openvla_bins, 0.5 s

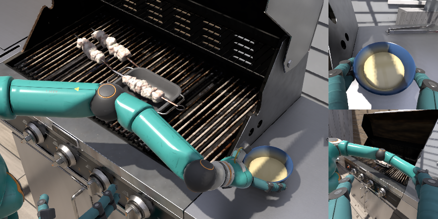R -168 172 1056, 15 -56 81, 96 -11 -26, 126, tips 0 -75 146, 12 74 147, -12 74 147. L 245 151 1352, 71 2 70, 58 54 -61, 110, tips 0 66 146, 12 -66 147, -12 -57 147. Camera 1078, -4 -73 -68

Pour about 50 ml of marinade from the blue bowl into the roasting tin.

128 128 128 128 128 128 255 128 128 128 128 128 128 128 128 128 125 120 117 128 128 128 181 128 101 125 128 150 129 128 150 126
